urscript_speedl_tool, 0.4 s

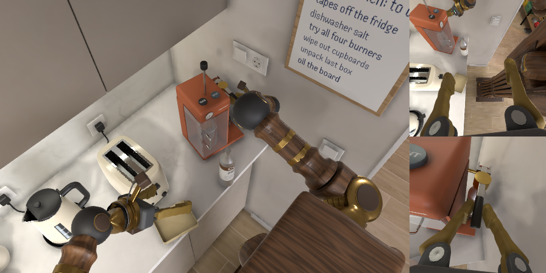R 89 931 831, -48 55 69, 82 0 57, 17. L -111 698 306, 56 64 53, 81 -29 -51, 100. Camera 2101, -3 82 57, 100 4 0

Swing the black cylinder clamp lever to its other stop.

speedl(in_tool([0.084, -0.002, -0.028, -0.02, 0.15, 0.00]), a=5) # right
rq_move(253) # right
speedl(in_tool([-0.001, 0.000, 0.000, 0.00, 0.00, 0.00]), a=5) # left
rq_move(0) # left
